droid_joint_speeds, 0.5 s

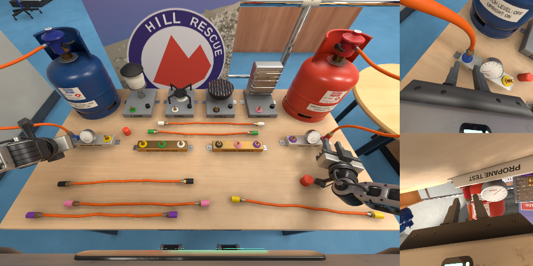R joints 30 66 -92 83 -53 -60 -30, 441 -494 799, 91 -34 -23, 35 94 0, 31. L joints 31 77 -73 94 11 -31 89, 442 492 804, 63 23 -74, 33 -94 -1, 31. Torso joints 460. Base. Head 0 54. Camera 113 0 1323, 58 0 -81, 0 -100 0

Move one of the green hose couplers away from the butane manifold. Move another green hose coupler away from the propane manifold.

[0.04, 0.20, 0.10, 0.78, 0.77, -0.28, -0.66, 0.69, 0.18, -0.22, -0.09, 0.48, 0.31, -0.88, -0.91, 0.69, 0.000, 0.000, 0.000, 0.000, 0.00, 0.00]
